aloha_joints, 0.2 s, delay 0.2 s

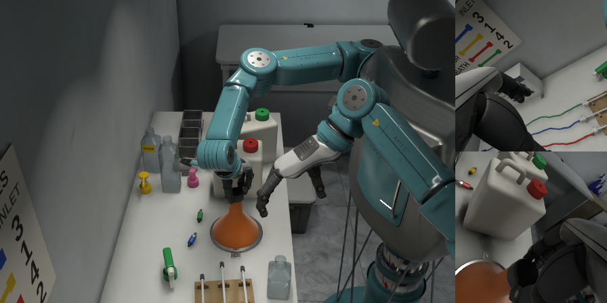R joints 101 9 -108 68 112 -111 -161, 467 -125 946, -1 0 -100, -78 -63 1, 34, tips 15 21 125, 21 71 126, 4 68 126. L joints 115 46 -73 120 79 -98 71, 461 171 1176, 0 0 -100, -100 0 0, 96, tips 15 12 123, 21 -106 124, 4 -106 125. Torso joints 298. Base. Camera 776 783 1790, -24 -77 -60, -95 31 -1
[2.001, 0.802, -1.281, 2.088, 1.378, -1.718, 1.238, 1.00, 0.015, 0.012, 0.123, 0.021, -0.106, 0.124, 0.004, -0.106, 0.125, 1.767, 0.153, -1.889, 1.182, 1.959, -1.931, -2.816, 0.35, 0.015, 0.021, 0.125, 0.021, 0.071, 0.126, 0.004, 0.068, 0.126, 0.298, 0.000, 0.000, 0.000]

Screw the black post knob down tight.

[2.001, 0.801, -1.281, 2.087, 1.378, -1.719, 1.239, 1.00, 0.015, 0.012, 0.123, 0.021, -0.106, 0.124, 0.004, -0.106, 0.125, 1.734, 0.191, -1.840, 1.110, 2.058, -1.904, -2.566, 0.16, 0.018, 0.049, 0.117, 0.020, 0.052, 0.121, 0.004, 0.060, 0.123, 0.298, 0.000, 0.000, 0.000]
